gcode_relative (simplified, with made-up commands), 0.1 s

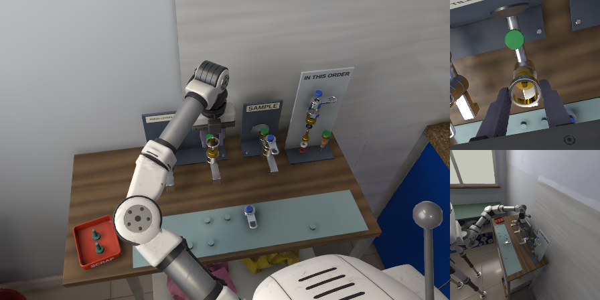R 768 -59 144, 0 -1 -100, -16 -99 1, 37. Base. Camera 116 164 924, 60 -24 -76, -34 -94 3

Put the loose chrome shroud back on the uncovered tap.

G91 G1 X0.2 Y-0.4 Z-10.0 A0.0 B0.0 C0.0 S0.0
